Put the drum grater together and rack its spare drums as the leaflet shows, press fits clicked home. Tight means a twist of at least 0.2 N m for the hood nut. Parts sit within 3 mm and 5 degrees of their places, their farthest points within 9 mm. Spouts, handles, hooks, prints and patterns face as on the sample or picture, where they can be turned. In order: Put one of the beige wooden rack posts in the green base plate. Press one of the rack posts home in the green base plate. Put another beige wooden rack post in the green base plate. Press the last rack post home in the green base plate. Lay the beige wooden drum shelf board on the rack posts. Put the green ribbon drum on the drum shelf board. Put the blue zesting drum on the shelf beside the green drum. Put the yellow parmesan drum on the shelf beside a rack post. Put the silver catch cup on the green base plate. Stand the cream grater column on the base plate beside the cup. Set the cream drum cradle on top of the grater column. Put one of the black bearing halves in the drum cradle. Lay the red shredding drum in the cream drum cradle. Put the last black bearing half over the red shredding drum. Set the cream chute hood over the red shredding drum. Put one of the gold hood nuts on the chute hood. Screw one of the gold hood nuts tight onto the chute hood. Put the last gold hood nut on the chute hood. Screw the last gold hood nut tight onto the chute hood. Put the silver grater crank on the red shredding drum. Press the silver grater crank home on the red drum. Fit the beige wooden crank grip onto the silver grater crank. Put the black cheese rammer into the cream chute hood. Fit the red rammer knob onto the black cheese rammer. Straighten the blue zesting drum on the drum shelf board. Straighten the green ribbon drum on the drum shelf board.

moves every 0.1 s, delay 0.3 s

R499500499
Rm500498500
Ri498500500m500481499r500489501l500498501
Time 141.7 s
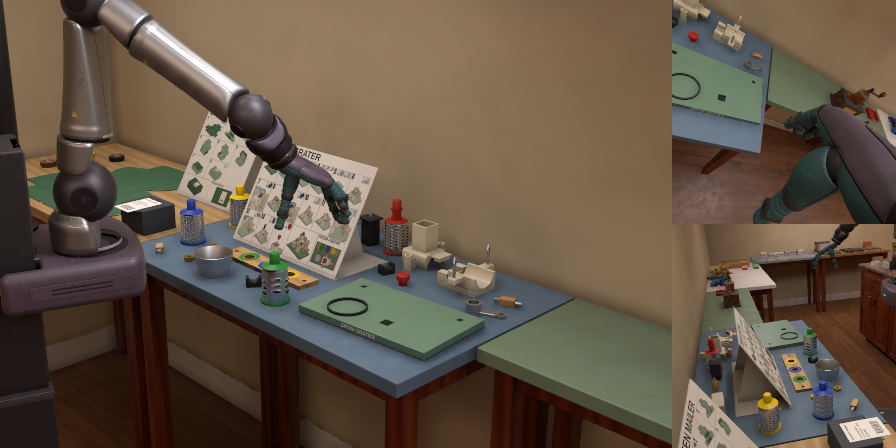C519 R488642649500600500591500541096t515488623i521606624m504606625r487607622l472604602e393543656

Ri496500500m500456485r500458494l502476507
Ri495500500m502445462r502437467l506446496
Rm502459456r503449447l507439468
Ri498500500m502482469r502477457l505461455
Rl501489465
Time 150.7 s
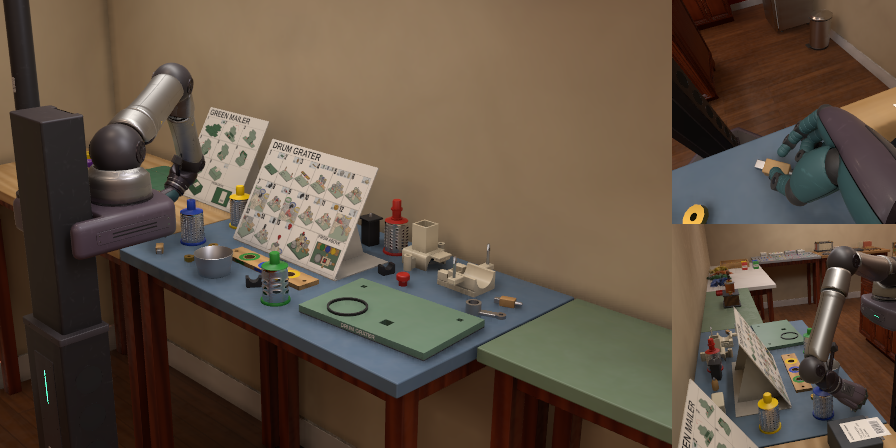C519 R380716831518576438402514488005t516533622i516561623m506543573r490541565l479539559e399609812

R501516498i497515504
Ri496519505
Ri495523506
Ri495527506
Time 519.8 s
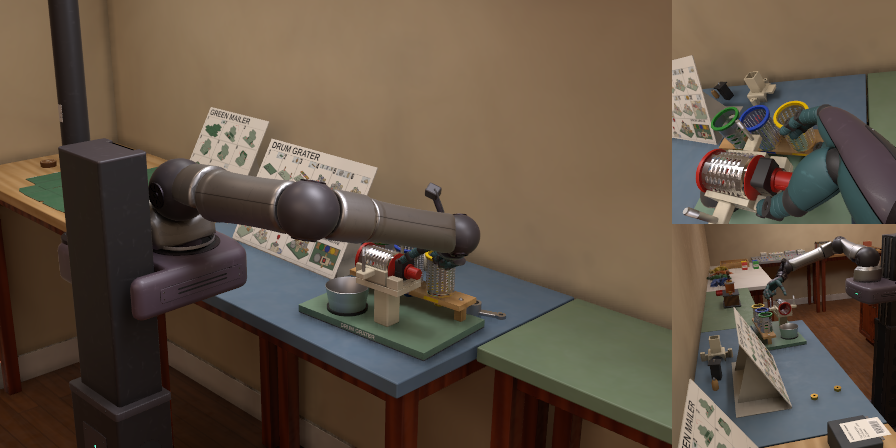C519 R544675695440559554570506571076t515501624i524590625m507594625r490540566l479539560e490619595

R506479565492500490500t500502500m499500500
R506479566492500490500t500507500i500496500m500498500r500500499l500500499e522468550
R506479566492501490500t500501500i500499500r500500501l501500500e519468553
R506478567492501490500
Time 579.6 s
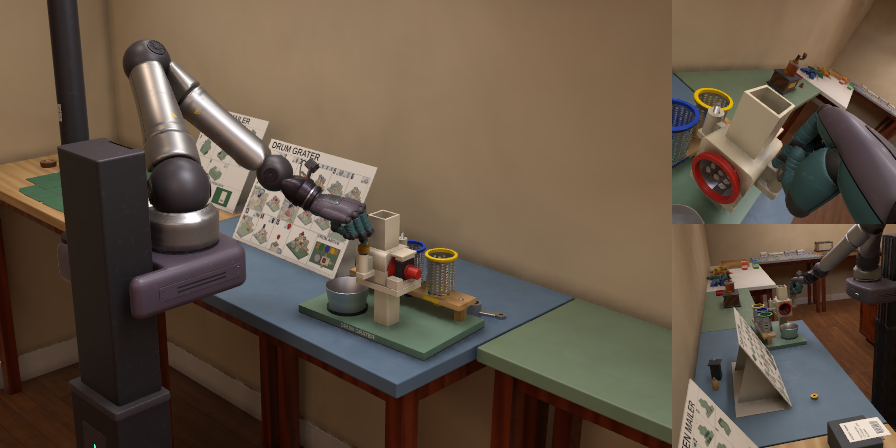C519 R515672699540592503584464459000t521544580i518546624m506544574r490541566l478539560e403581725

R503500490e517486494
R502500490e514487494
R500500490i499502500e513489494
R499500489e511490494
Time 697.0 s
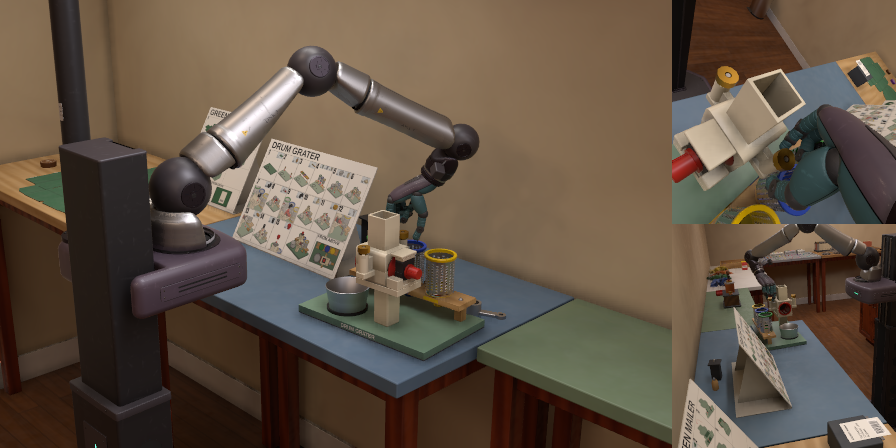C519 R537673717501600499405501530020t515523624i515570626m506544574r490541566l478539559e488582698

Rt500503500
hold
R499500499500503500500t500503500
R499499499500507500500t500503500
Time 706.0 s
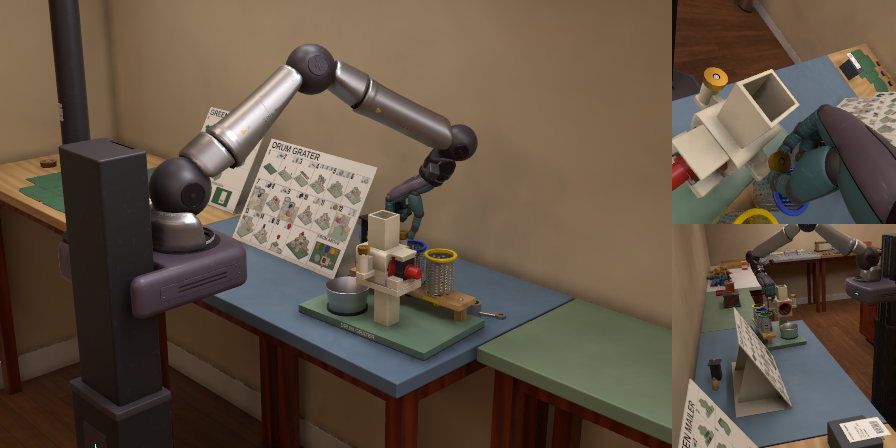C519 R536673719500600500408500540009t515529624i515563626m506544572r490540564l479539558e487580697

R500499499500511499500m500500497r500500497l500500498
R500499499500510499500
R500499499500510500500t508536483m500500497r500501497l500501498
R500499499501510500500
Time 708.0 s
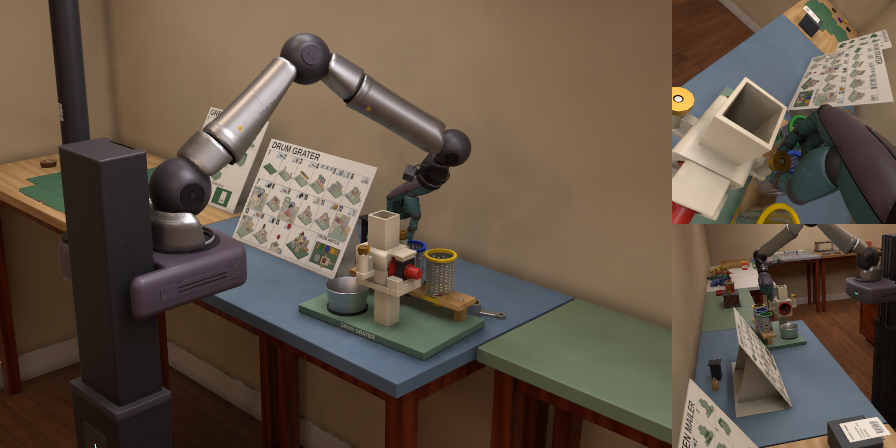C519 R536673719500600500429500570009t513530624i516563626m507545562r490543556l478541551e485575693

R499499499500509500500
R499499499500507499500
R499499499500505499500
R499499499500504500500
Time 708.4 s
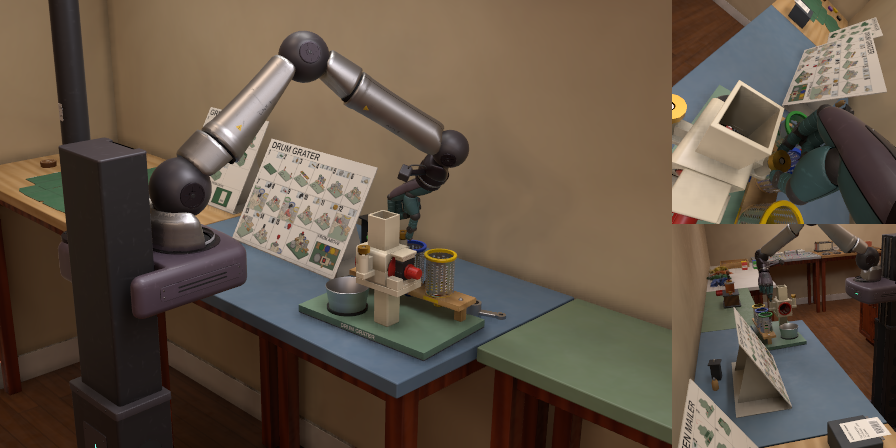C519 R536673719500600500437500578009t514531624i516564626m507545562r490543556l478541551e483574693

R499499499500504500500
R500499499500504500500t512536482i508462480
R499499499500504500500
R499499499500504500500
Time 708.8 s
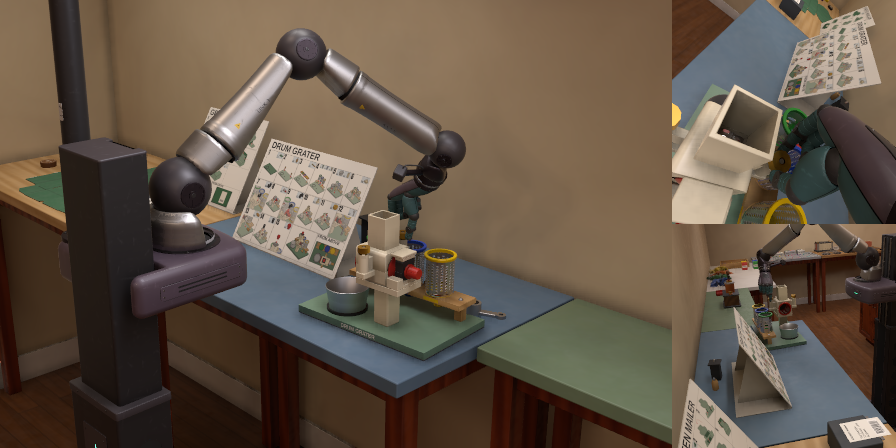C519 R536673719500600500441500581009t514530624i516563626m507545562r490543556l478541551e483573693

R499499498500504500500
R499499498500505499500
R499499499500505499500
R499499499500505500500
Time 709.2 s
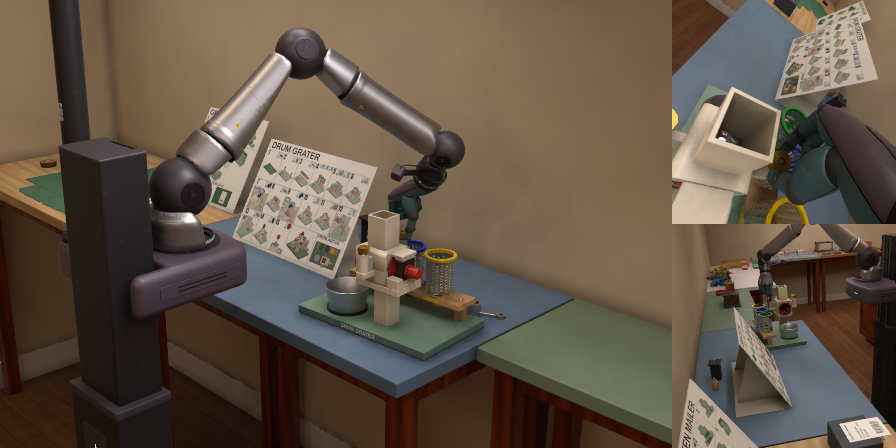C519 R536673719500600500444500583009t516530624i515563626m507545562r490543556l478541551e482572693

R500499499500504500500
R500499499500504500500
R499499499500504500500
R499499499500504500500
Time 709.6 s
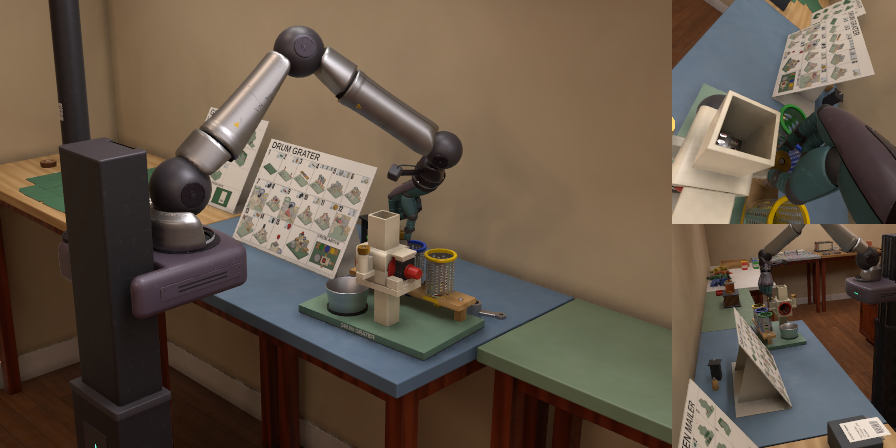C519 R536673719500600500448500585009t516530624i515563626m507545562r490543556l478541551e482572693

R499499499500504500500
R499499499500500500500
hold
hold
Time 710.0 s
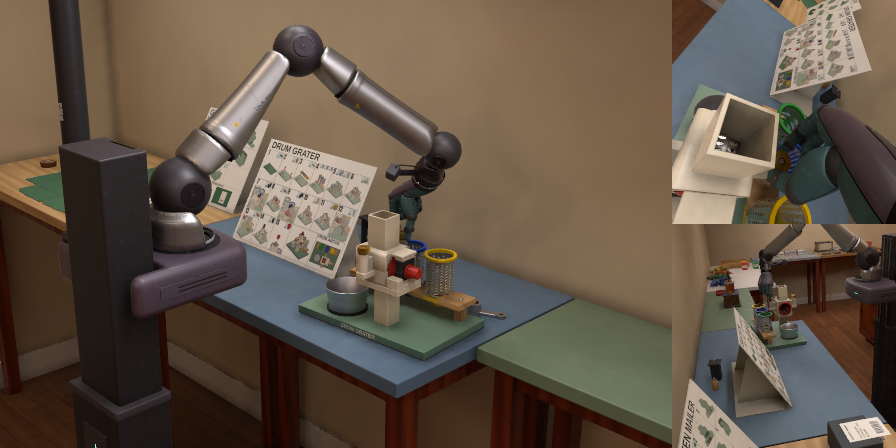C519 R536673719500600500451500587009t516530624i515563626m507545562r490543556l478541551e481571693

hold
hold
hold
hold
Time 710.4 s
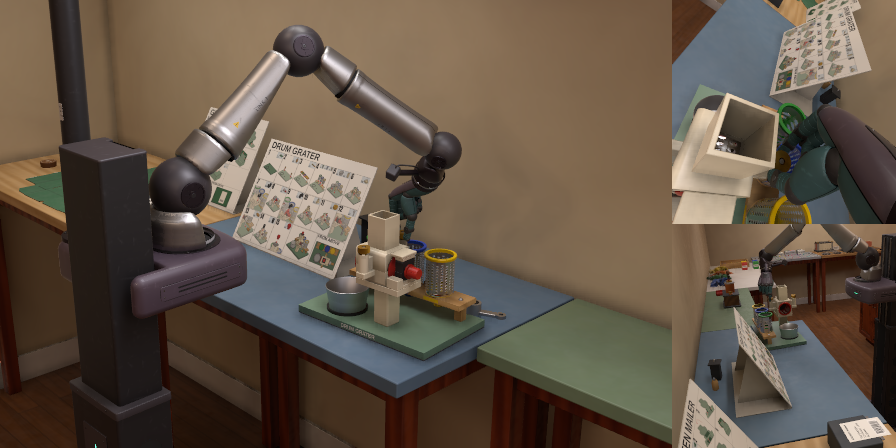C519 R536673719500600500450500587009t517530624i515563626m507545562r490543556l478541551e481571693

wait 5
R499499499500504500500
R499499499500507500500
R499499499500510500500
R499499499500511499500
R499499499500498500500t508537482i508462481
R499499499500494500500
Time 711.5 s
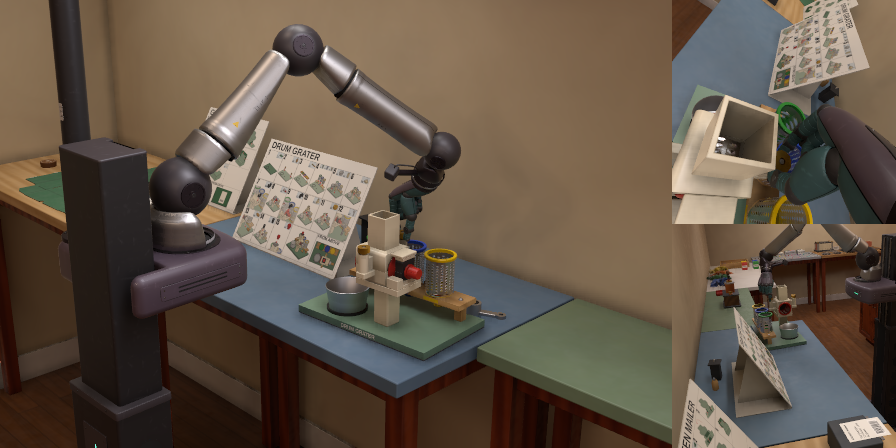C519 R536673719500600500455500589009t517530624i515563626m507545562r490543556l478541551e481570692

hold
hold
hold
hold
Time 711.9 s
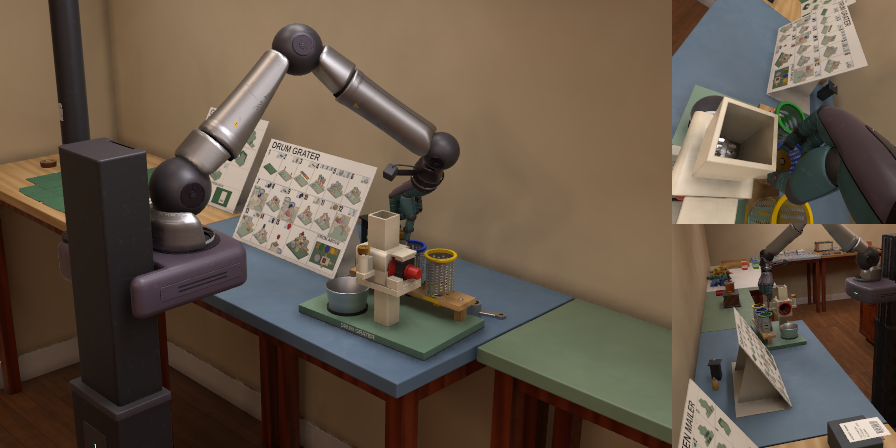C519 R536673719500600500453500588009t517530624i515563626m507545562r490543556l478541551e481571692

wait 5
R499499499500501500500
R499499499500504500500
R499499499500507500500
R499499499500510500500
R499499499500511500500
R499499499500511500500
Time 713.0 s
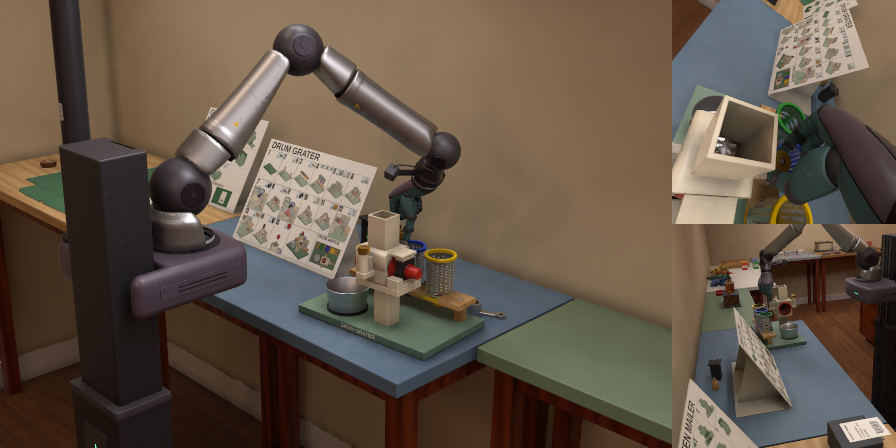C519 R536673719500600500454500589009t517530624i515563626m507545562r490543556l478541551e481570692

R499499499500511500500
R499499499500509499500
R500499499500507499500
R499499499500498500500
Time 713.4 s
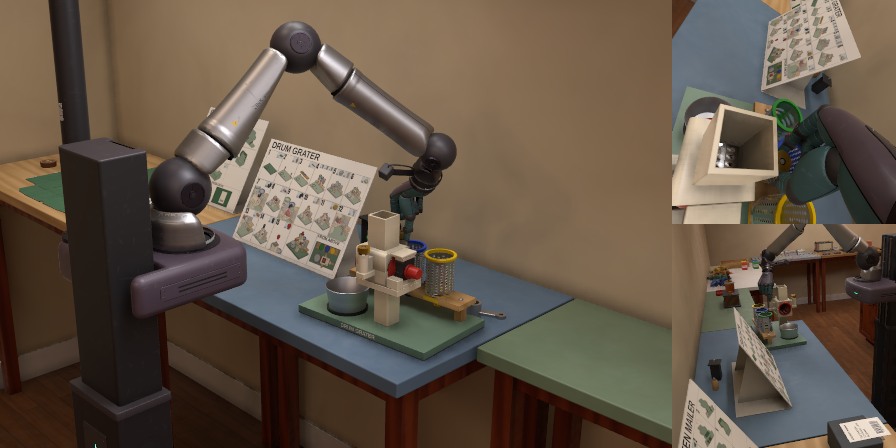C519 R536673719499600500464500593009t514530624i515563626m507545562r490543556l478541551e480569691

hold
hold
R499499499500500500500
hold
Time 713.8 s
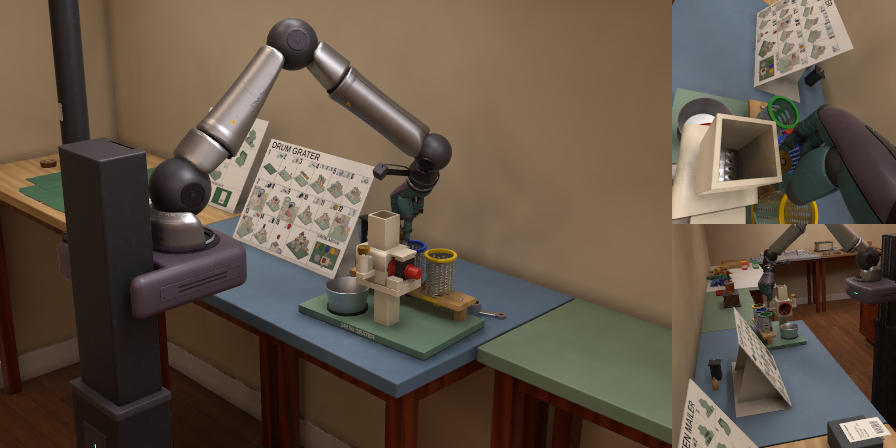C519 R536673718500600500468500595009t513530624i516563626m507545562r490543556l478541551e479568691

hold
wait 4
R499499499500504500500
R499499499500507500500t512537482
R499499499500510500500
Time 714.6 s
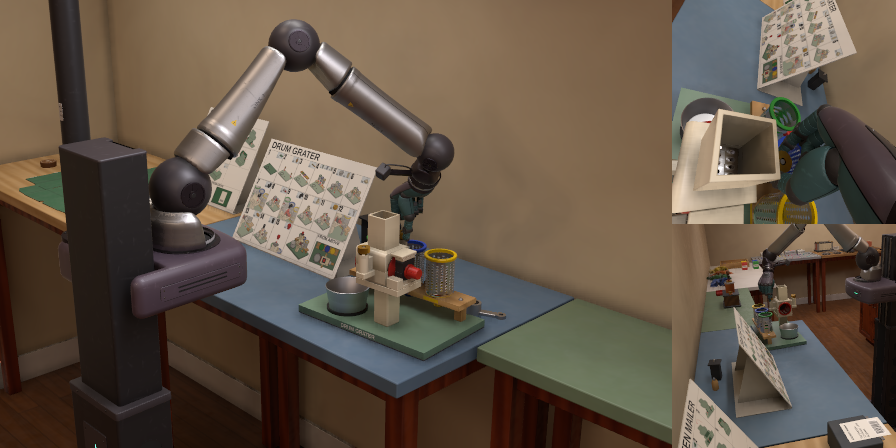C519 R536673718499600500466499594009t514530624i516563626m507545562r490543556l478541551e479568691

R500499499500511500500
hold
hold
hold
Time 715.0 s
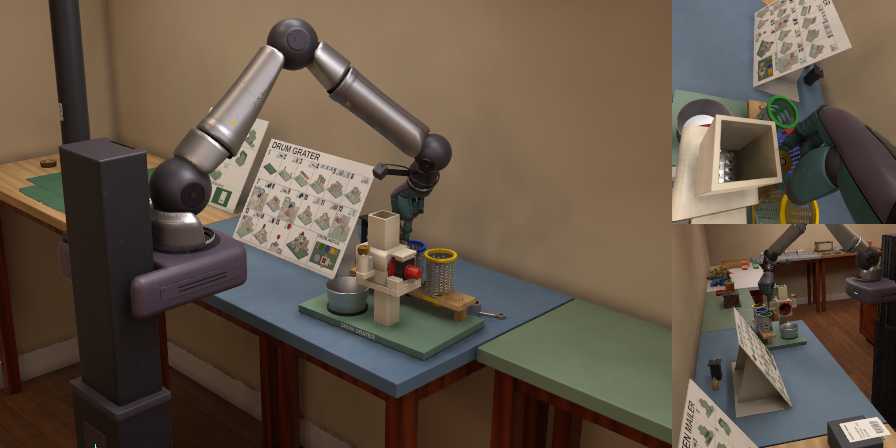C519 R536673718499600500474499597009t513530624i516563626m507545562r490543556l478541551e478567691

hold
Rt514537482
hold
hold
Rt508520493i503479493
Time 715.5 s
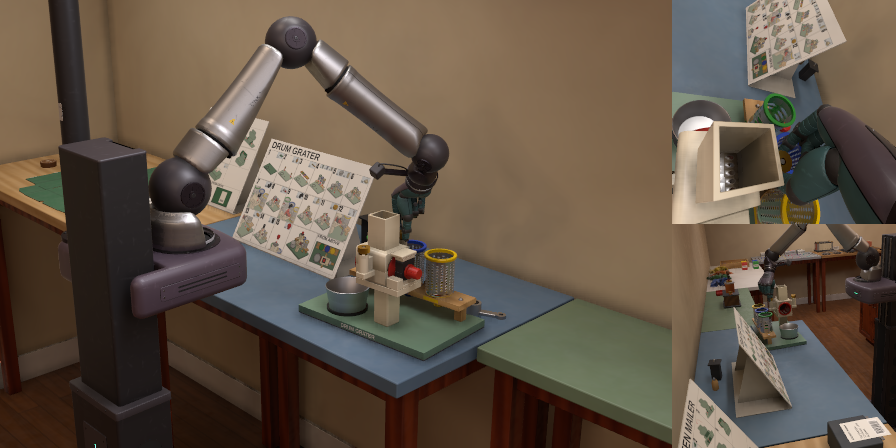C519 R536673718499600500477499597009t513530624i516564626m507545562r490543556l478541551e478567691

R499499499t499500500i500499500
Rt500498500i500502500
Rt500496500i499504500
Rt501491500i499509499m500499503r500499502l500499501
Rt502481500i499519498m500498507r500498506l500498505
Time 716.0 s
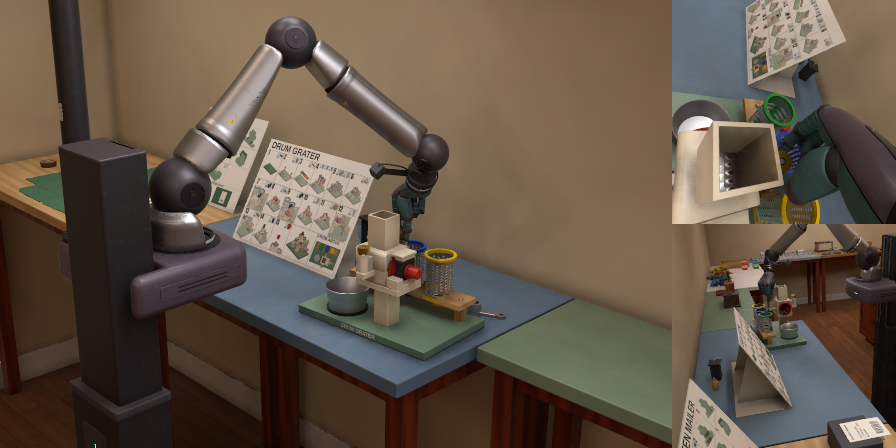C519 R536673718499600500477499597011t513529624i516565626m507545562r490543556l478541551e478567691

Rt502486500i500514499m500499509r500499504
Rt501492500i500507500r500499503
Rm500501505r500499505
Rl501500502
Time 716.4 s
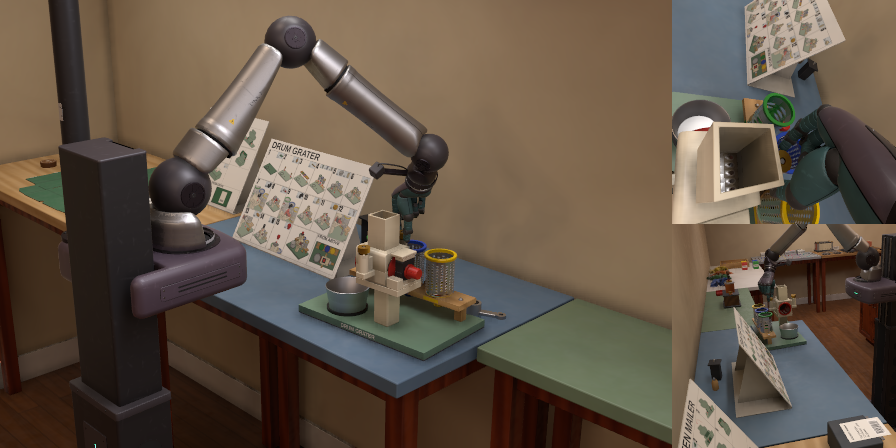C519 R536673718499600500478500598030t514516624i515579625m507543567r490541559l478540554e478567691

Rt501499501r500500504
hold
R499498499l500500502
R499495499t502499500
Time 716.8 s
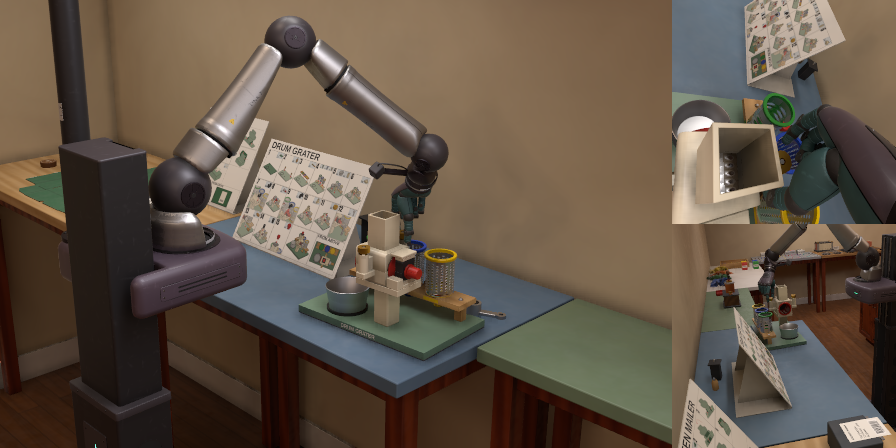C519 R536673718499600500478500598036t514512624i515582626m507544573r490540565l479539557e478567691

R499488499l500500502
R499480498
R499471494t499500500
R499462488e485485492
R499455480e482482489
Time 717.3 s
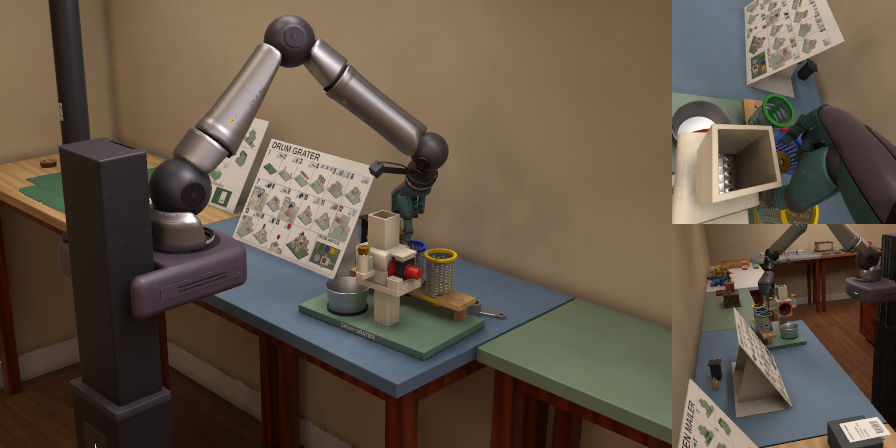C519 R536671718499600500478500598036t516512625i515582626m507544574r490540566l479539559e476565690

R499450472
R499449468
R499451467
R499459472
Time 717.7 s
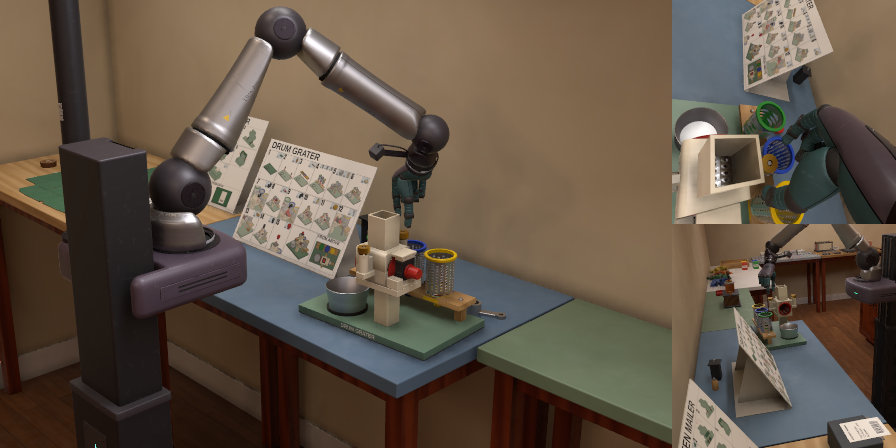C519 R536659715500600500478500598036t515512625i515582626m507544574r490540566l479539559e471560686

R499470478
R498481486
hold
hold
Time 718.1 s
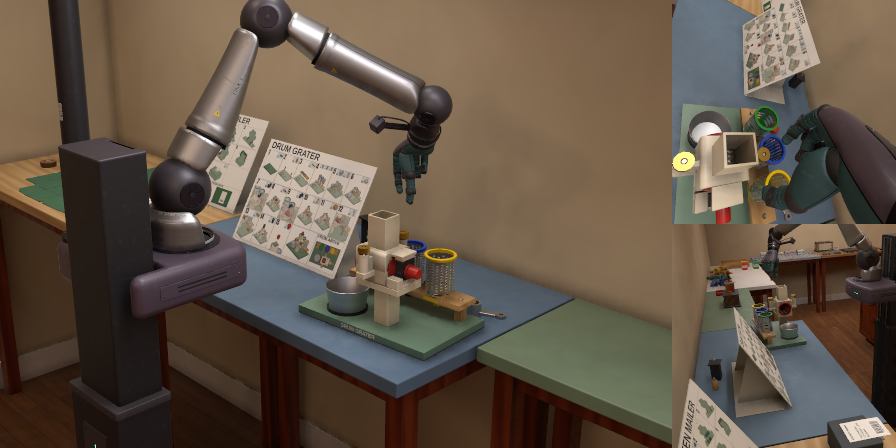C519 R536644705500600501478499598036t515512625i515582626m507544574r490540566l479539559e466555680

hold
hold
B502501500
B510502500
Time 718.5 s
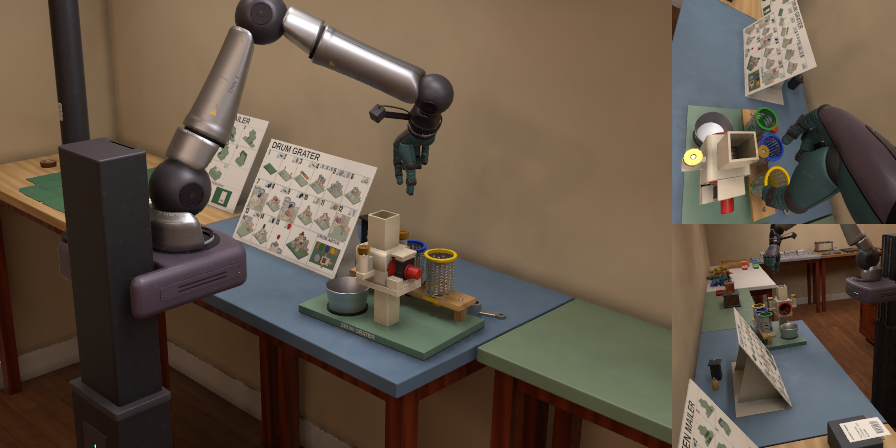C519 R536641702499600500478499598036t515512625i515582626m507544574r490540566l479539559e465554680

B521504500
R501500501 B532507500
B541510500
B550512500
B557513500
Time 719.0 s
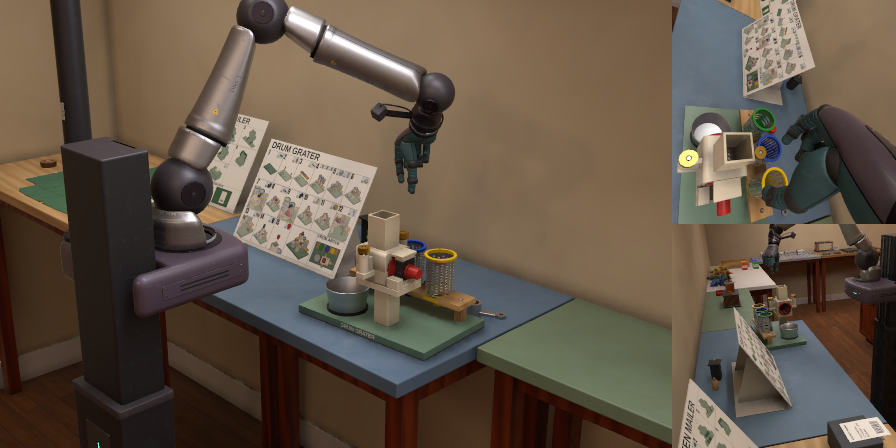C519 R538640706499600501478499598036t515512625i515582626m507544574r490540566l479539559e470554686

B561513500
B564514500
B565514500
B564515499
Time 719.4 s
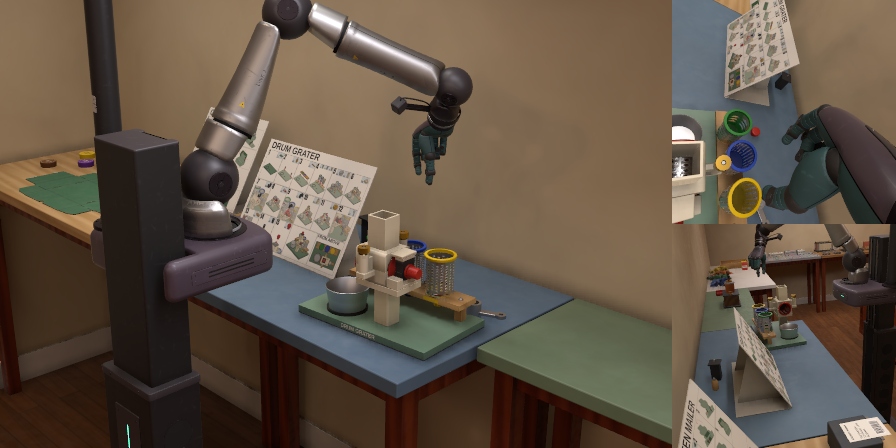C519 R551640725499600500478499598036t515512625i515582626m507544574r490540566l479539559e482554705

B560514500
B556513500
B549511500
B541509500
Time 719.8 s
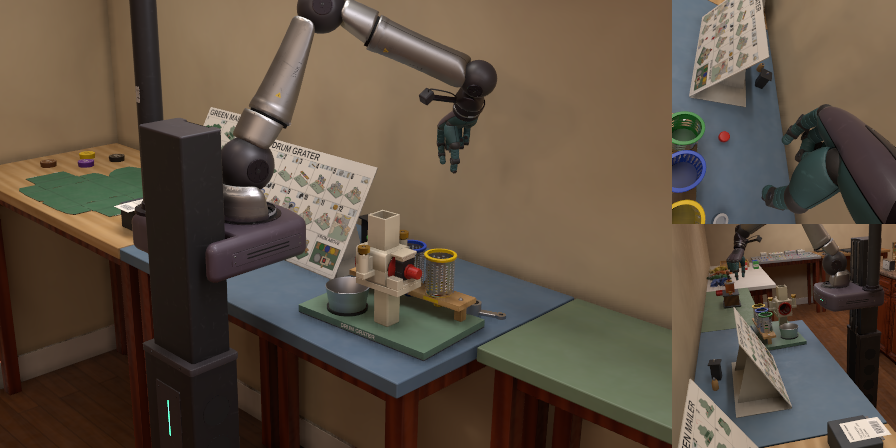C519 R566641749499600500478500598036t515512625i515582626m507544574r490540566l479539559e497554728

B532507500
B522505500
B511503500
hold
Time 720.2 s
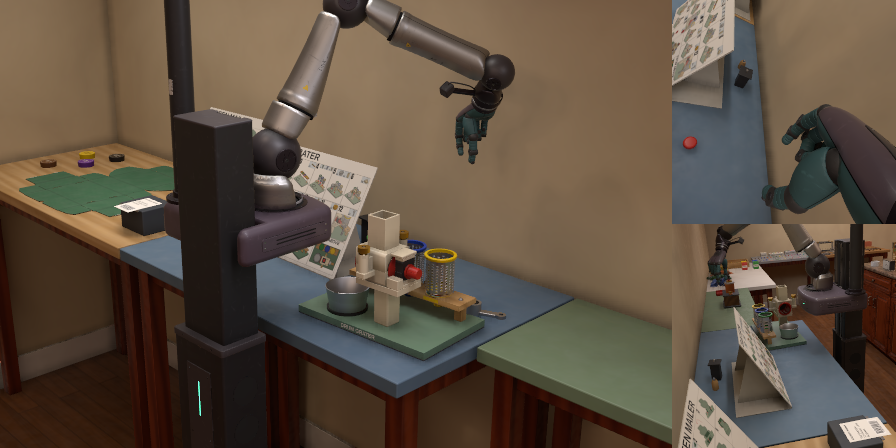C519 R577640766499600500478500598036t515512625i515582626m507544574r490540566l479539559e507554744

hold
hold
hold
hold
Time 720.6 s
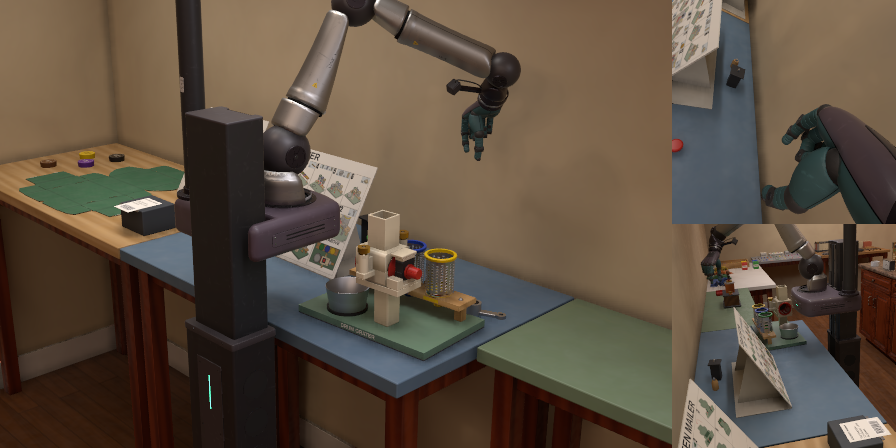C519 R579640769499600500478500598036t515512625i515582626m507544574r490540566l479539559e509554746

hold
hold
R499503497499498501500
R499508495498496502500
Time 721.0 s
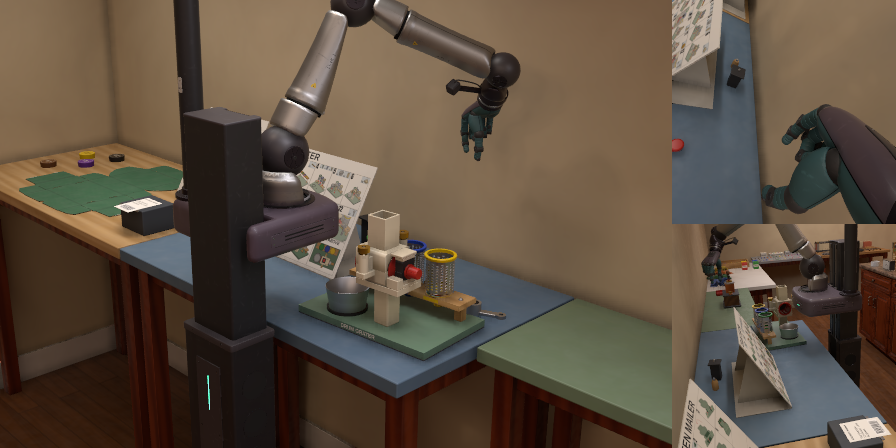C519 R579640769499600500478500598036t515512625i515582626m507544574r490540566l479539559e509554746

R500516492496492503500
R500524488494488505500
R500531485493484506500
R500536482492481507500
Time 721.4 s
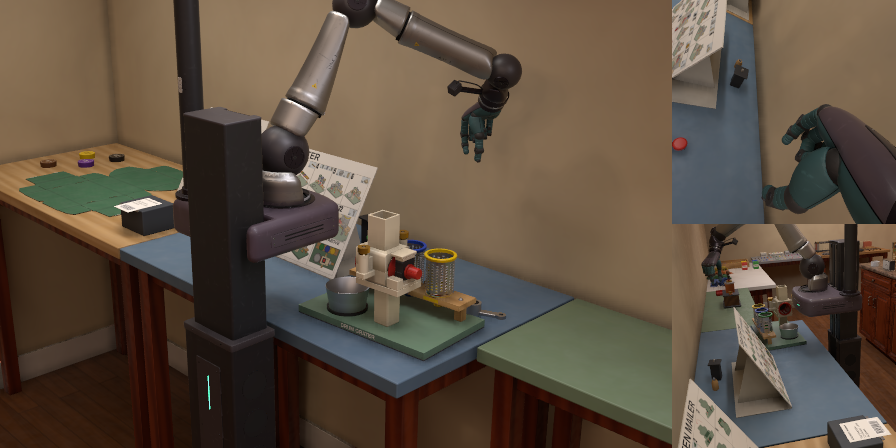C519 R579643768498600498474501597036t515512625i515582626m507544574r490540566l479539559e511555747

R500538481491480508500
R500539481490479509500
R500539481490480508500e530533515
R500540481490480508500e528534516
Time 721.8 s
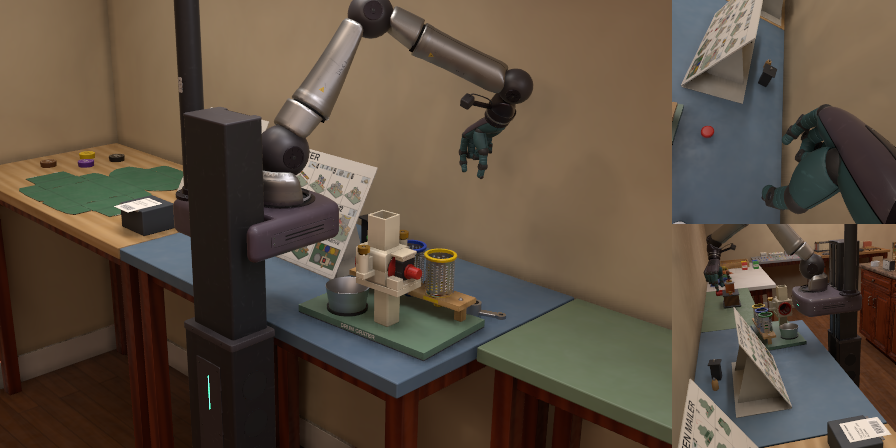C519 R579654762491599489456506589036t515512625i515582626m507544574r490540566l479539559e521563750

R499540481491480508500e526535516
R499540481491479508500
R499539481490479508500
R499539481490479508500
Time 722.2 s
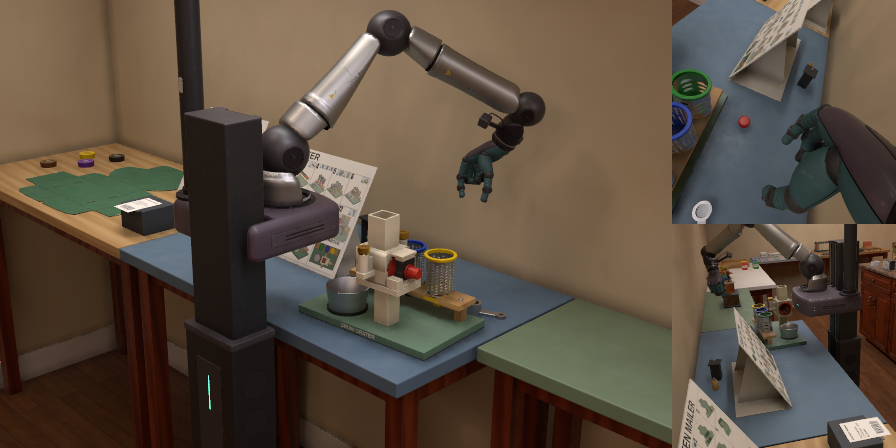C519 R579667756486596475436510576036t515512625i515582626m507544574r490540566l479539559e530573755

R499539481490480508500
R499540481491480508500
R499540481491480508500
R498540482491480508500e512541516
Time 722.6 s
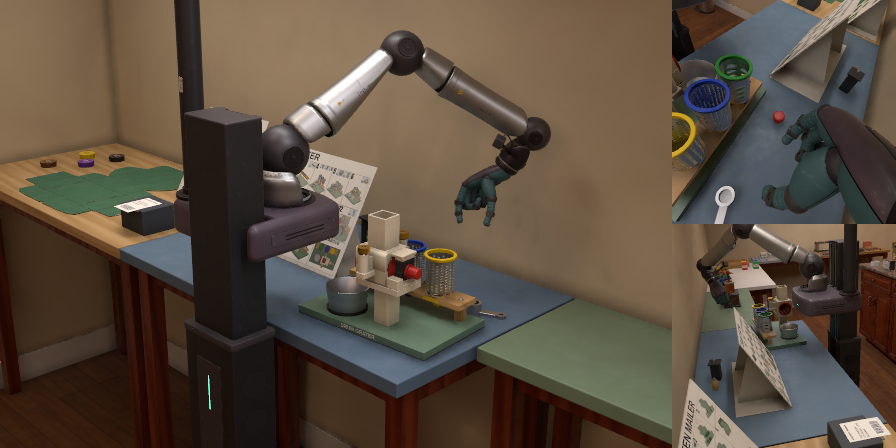C519 R579680749485591461419511557036t515512625i515582626m507544574r490540566l479539559e537585759

R498540482490479508500e509542518
R498540482490479508500e507543518
R498539482491480507500e507542515
R498538482491482507500e505541513
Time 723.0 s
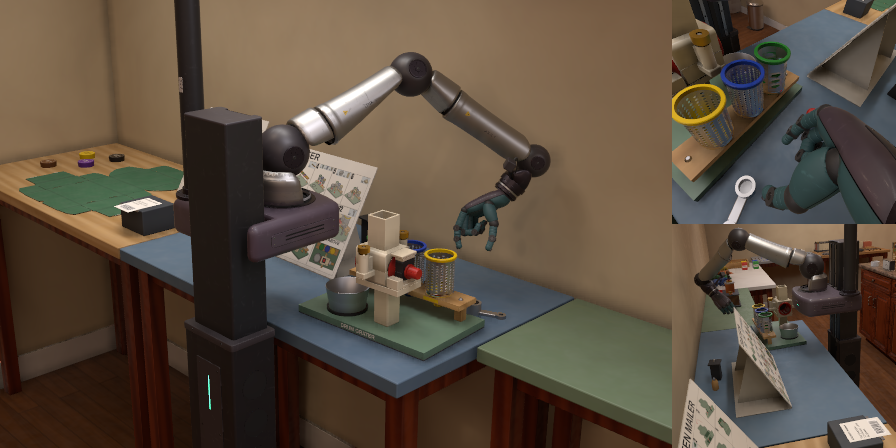C519 R579693743486585449407507537036t515512625i515582626m507544574r490540566l479539559e542598763

R498533484493486505500e503535511
R498528487495489504500e503529507
R498520490
R499514493
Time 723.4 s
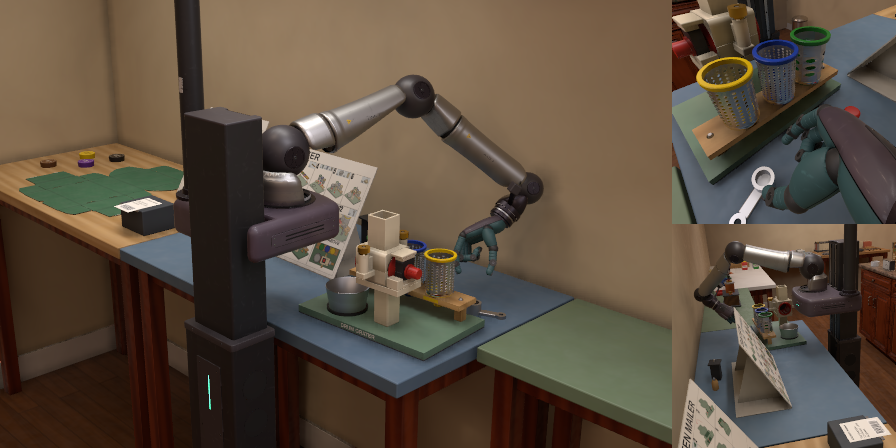C519 R579705737491578438401502516036t515512625i515582626m507544574r490540566l479539559e544611768

R499507496
R499503498500499500500
hold
hold
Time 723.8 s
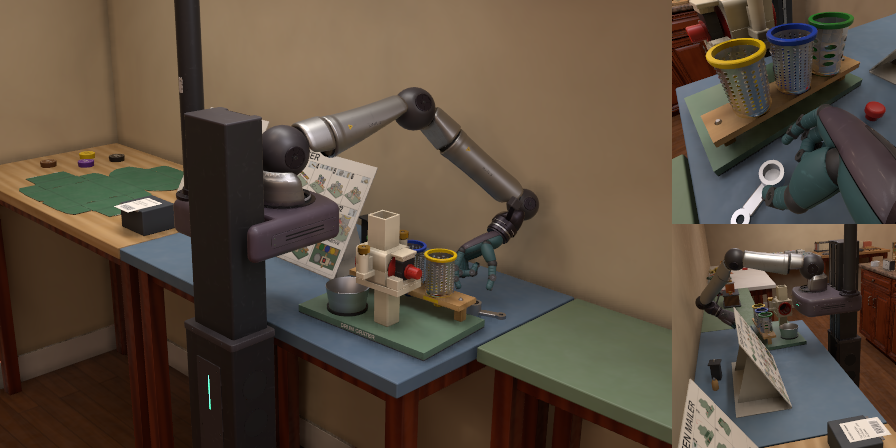C519 R579711734493577436401500510036t515512625i515582626m507544574r490540566l479539559e545616768

hold
hold
R500501499
R500504498
R500506497
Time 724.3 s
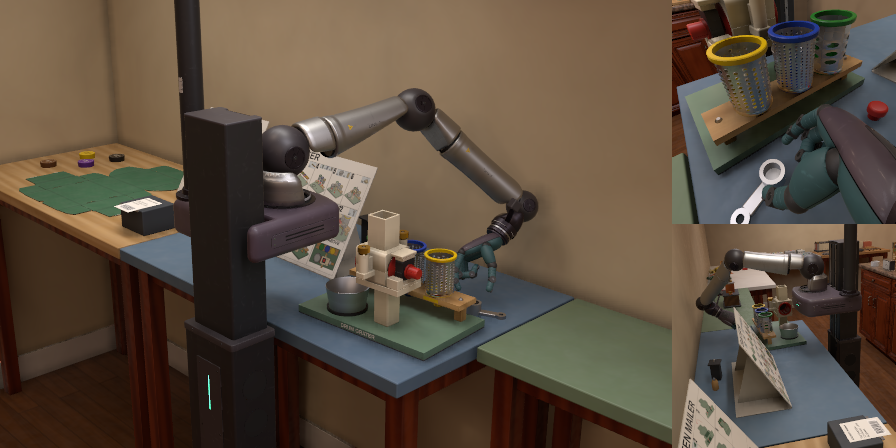C519 R579711734494577436400500510036t515512625i515582626m507544574r490540566l479539559e544616768

R500507496
R499507497
R499507497
R499506497
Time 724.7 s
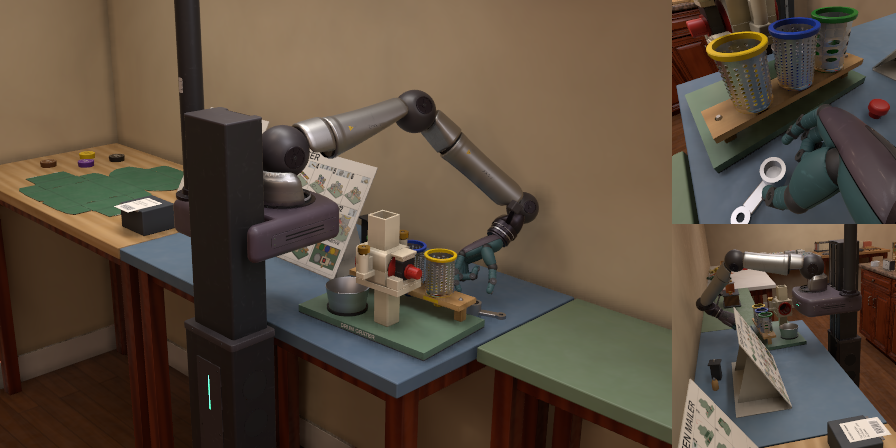C519 R579713734494577436400500510036t515512625i515582626m507544574r490540566l479539559e545617768

R500506497
R500506497
R499507497
R499507497
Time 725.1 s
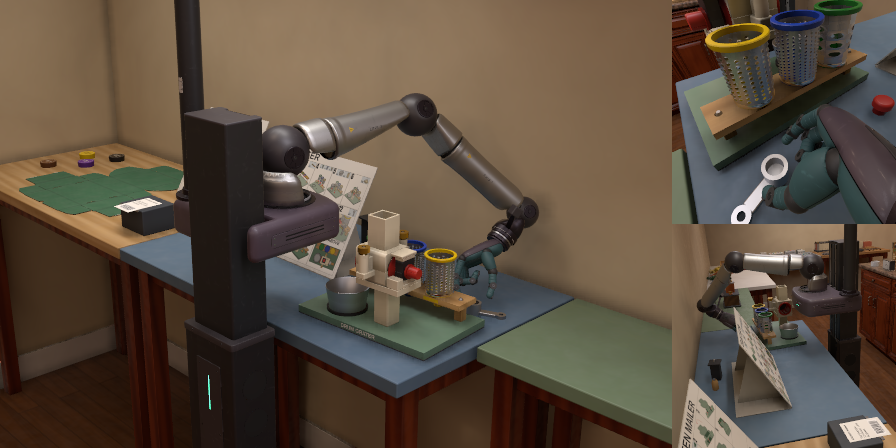C519 R579715733494577436400500510036t515512625i515582626m507544574r490540566l479539559e546619767

R499507497
R499506497
R499506497
R499506496
